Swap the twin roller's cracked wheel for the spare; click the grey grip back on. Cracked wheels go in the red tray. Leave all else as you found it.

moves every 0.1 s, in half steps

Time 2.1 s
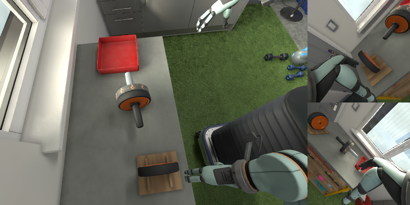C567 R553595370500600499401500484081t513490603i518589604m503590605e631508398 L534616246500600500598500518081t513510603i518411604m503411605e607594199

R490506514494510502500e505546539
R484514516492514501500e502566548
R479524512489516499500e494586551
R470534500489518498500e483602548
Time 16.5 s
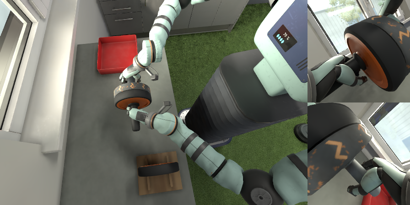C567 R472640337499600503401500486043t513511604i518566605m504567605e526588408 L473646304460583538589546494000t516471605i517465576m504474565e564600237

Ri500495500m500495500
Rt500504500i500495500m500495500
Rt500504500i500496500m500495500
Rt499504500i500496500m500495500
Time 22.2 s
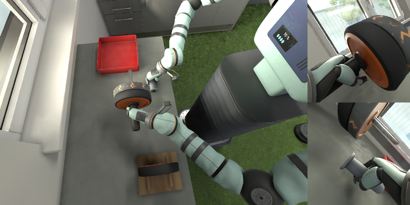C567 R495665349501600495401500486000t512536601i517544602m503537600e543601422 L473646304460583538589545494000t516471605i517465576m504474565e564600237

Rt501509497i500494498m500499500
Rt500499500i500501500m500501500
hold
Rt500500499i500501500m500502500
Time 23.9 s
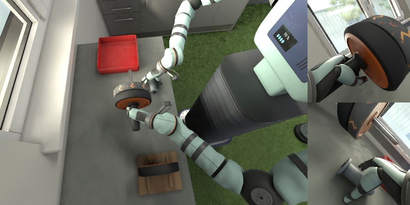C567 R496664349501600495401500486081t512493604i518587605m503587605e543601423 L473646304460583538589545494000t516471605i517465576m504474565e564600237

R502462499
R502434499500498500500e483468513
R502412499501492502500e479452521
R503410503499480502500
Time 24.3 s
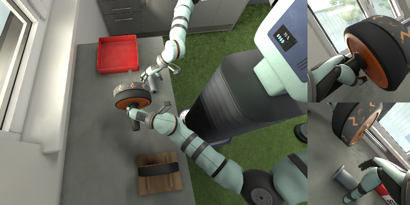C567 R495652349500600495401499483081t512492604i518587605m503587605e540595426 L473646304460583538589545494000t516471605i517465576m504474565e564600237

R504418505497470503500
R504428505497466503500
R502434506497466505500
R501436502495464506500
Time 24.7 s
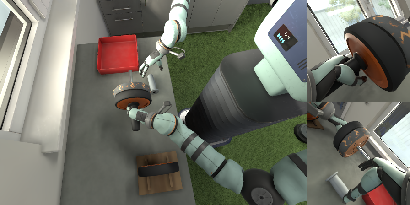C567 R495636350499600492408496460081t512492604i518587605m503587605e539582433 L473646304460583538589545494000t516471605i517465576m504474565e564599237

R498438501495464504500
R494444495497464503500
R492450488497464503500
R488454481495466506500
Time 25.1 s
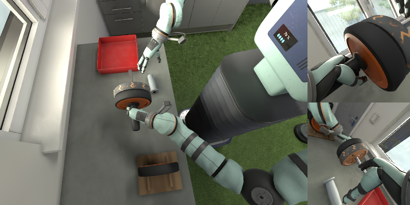C567 R494624349498599489423492437081t512492604i518587605m503587605e538571437 L473646304460583538589545494000t516471605i517465576m504474565e564599237

R482458476495466506500
R479466471497464505500
R475470466497464505500
R472472462497464503500
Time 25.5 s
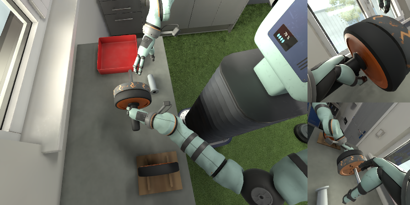C567 R489617343498599486442487419081t512492604i518587605m503587605e534565434 L473646304460584538589545494000t516471605i517465576m504474565e564599237

R472472462495464506500
R474472462495464506500
R474472462497464505500
R474472462497464505500
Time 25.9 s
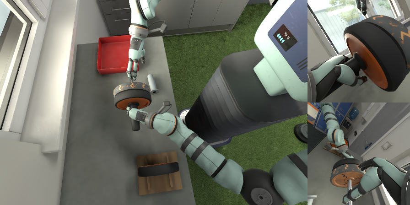C567 R482612334500599483467484407081t512492604i518587605m503587605e527565425 L473646304460584538589545494000t516471605i517465576m504474565e564599237

R474474462495466506500
R474474462495466506500
R477478463495464506500
R486498475495464506500
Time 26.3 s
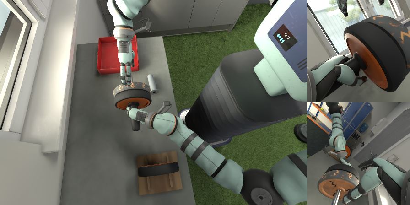C567 R475607326502598479493480402081t512492604i518587605m503587605e521569413 L473646304460584538589545494000t516470605i517465576m504474565e564599237

R494518487497468505500
R501522496497476505500
R504516499499484502500
R504508501
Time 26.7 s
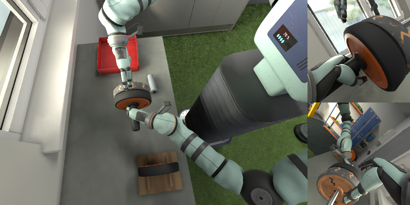C567 R474611324503597478513477403081t512492604i518587605m503587605e520573407 L473646304460583538589545494000t516471605i517465576m504474565e564599237

hold
hold
hold
R504508499501498502500
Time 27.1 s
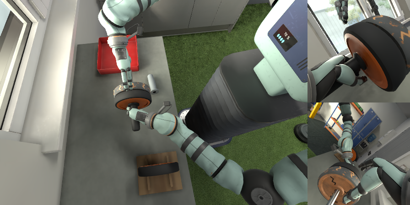C567 R474612324503597478514478403081t512492604i518587605m503587605e520574406 L473646304460583538589545494000t516471605i517465576m504474565e564599237

R504522501
R504526501
R502524501498500501500 L504492499500500500500
R503514503494500500500 L503490497496500499500
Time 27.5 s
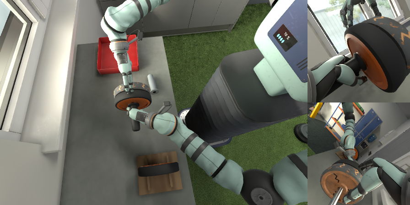C567 R474618325503597476514476404081t512492604i518587605m503588605e521577406 L473646304460584537589545493000t516471605i517465576m504474565e564599237

R502506508489500499500 L501486498491500498500
R502508514483500499500 L503482497484500496500
R501512518476498497500e512530507 L505478496476500497500e468454497
R502516520471498494500 L505476494469500495500
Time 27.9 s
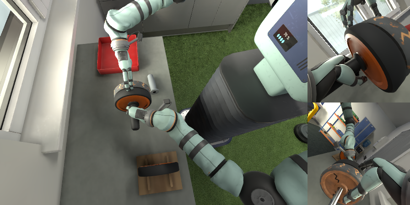C567 R474619327505593464514464408081t512492604i518587605m503588605e523582408 L473645303462588527590543488000t516471605i517466576m504474565e560594236

R502518520467500495500m500498501 L505474494467500493500
R501518518469500495500e523556487 L505472494467500493500
R502518514472500496500e520552475 L505474496471500494500
R503514510480500497500e514538477 L503480497480500496500
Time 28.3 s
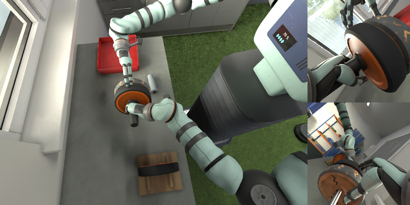C567 R473623331508580441512440421081t512492604i518587605m503588605e528593407 L473641301465594502591534477000t516471605i517466576m504474565e554584238

R504508505489500497500m501497500e506522479 L504482499487500498500
R504506501493500498500e503514482 L504488499493500498500
R505500496498500501500t501501500e500506487 L504488501
R507496494507498502500e497500490 L504492501506500500500
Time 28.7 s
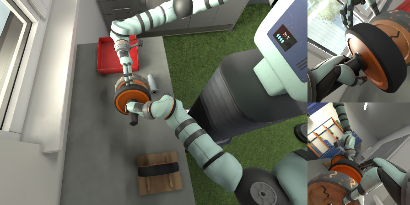C567 R473624331509577437512436424081t513491603i518587605m504588605e530597405 L473640300466594497591532475000t516471605i517466577m504474565e552582239

R506490492515500502500m500497501e494494495 L504496501515500502500
R506486486522500504500 L503502503524500503500
R507482481529500506500 L503504503530500504500
R508480477535500504500t500502501m500497501 L503508503537498504500
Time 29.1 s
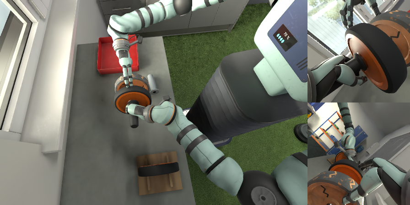C567 R473622330507585448513448416081t513490603i518587605m503587605e529594406 L473642301465593510591537480000t516471605i517466577m504475565e555586237

R509480474539500505500 L504508505539498505500
R509482474537500506500 L504506505537500506500
R508486477533500505500t500504500 L504502505535500506500
R508490483524500503500t500504501 L504500505526500505500e519532507
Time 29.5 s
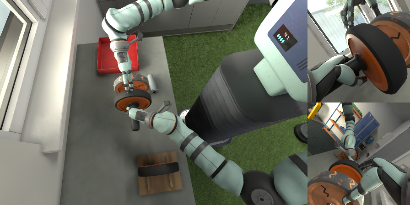C567 R474618326504596472514472405081t513491604i518587605m503588605e524585404 L473645303461586534589544491000t516471605i517466577m504475565e562597237

R507492489518500503500 L504498505517500501500
R504486501
R503480512t500503500m501496501
R502480520
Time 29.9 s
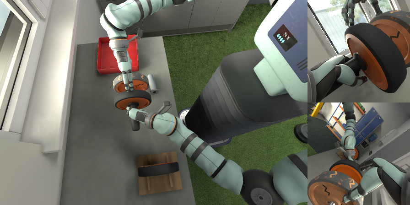C567 R474615326502598479515479403079t513494604i518587605m504585606e522582404 L473646304460583540589545494000t516471605i517466577m504475565e563599237

R499486525t499500500m500501500
R501492516t500498500 L503494497502500501500
Rt500498500m499503499
hold
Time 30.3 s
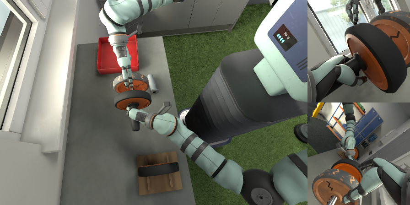C567 R474615329502598479515479403081t513492604i518587605m503587605e522581407 L473646304460583540589546494000t516471605i517466577m504475565e564600237

hold
R502498501502500499500t500508500i500493500m500494500
R502500501504500501500t500514500i500487500m500488500
R502504501509500502500t500513500i500487500m500487500
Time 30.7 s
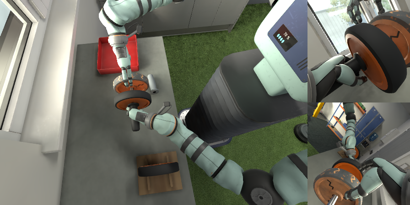C567 R473615329502598481515481403068t513500604i518579605m503581605e522581406 L473646304460583540589546494000t516471605i517466577m504475565e564600237

R502506501513498502500t500506500i500495500m500490500
R504508501518498503500t500504500i500496500
R503512503520500503500t500506500i500495500m500499500
R503510503518500503500t501521498i500486499m500495499
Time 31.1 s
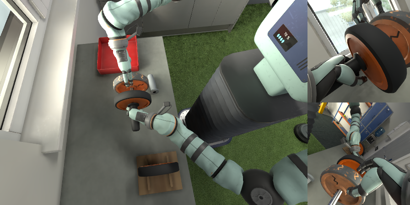C567 R473618330501600493515493401051t513508604i517571605m503572605e521579404 L473646304460583540589546494000t516471605i517466577m504475565e564600237

R503506503515500502500t500500501i500499500m500499500
R502504501511500501500t500495500
R502502501
R504498501502500501500i500503500
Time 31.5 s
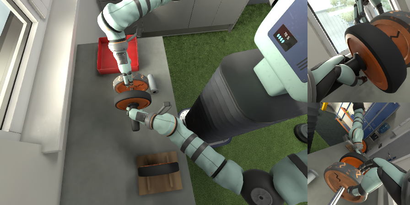C567 R473620331500600501515501401048t513509604i518570605m503571605e520577403 L473646304460583540589546494000t516471605i517466577m504475565e564600237

hold
R504496499
hold
Rt500504500i500497500m500497500
Rt500506500i500495500m500495500
Ri500495500m500495500
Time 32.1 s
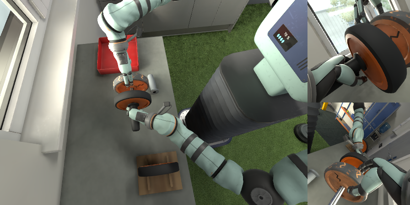C567 R473620331500600501516501401044t513511604i518568605m503568605e520577403 L473646304460583540589546494000t516471605i517466577m504475565e564600237

Rt500505500i500495500m500495500
Rt500504500i500495500m500495500
Rt500504500i500495500m500495500
Rt500503500i500495500m500495500
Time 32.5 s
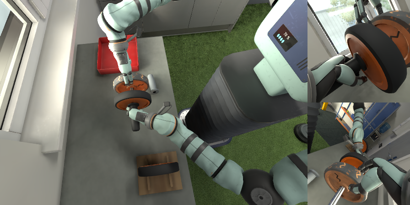C567 R473620331500600501516501401033t513516604i518562605m503562605e520577403 L473646304460583540589546494000t516471605i517466577m504475565e564600237

Rt500503500i500495500m500495500
Rt500503500i500495500m500495500
Rt500504500i500498500m500499500
Rt501512498i500494499m500498499
Rt501520495i500490497m500496498
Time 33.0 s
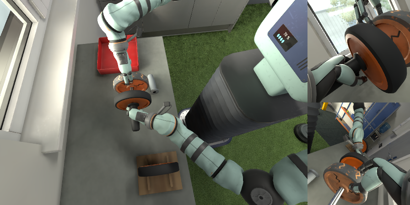C567 R473620331500600501516501401028t513518605i518559606m503559606e520577403 L473646304460583540589546494000t516471605i517466577m504475565e564600237

Rt501520494i500489496m500494497
Rt501521494i499486496m500491497
hold
Rt502520494
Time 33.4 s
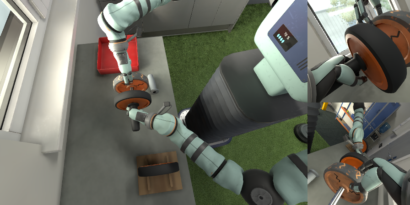C567 R473620331500600501516501401027t513519604i517558605m503559605e520577403 L473646304460583540589546494000t516471605i517466577m504475565e564600237

Rm501492498
R503496503
R501496516
R499496534
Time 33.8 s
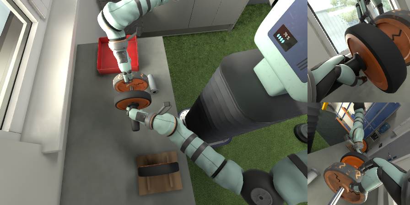C567 R473620333500600501515501401026t513519604i517558605m503559605e520577404 L473646304460583540589546494000t516471605i517466577m504475565e564600237

R497496553
R493496567
R492494571
R492492571
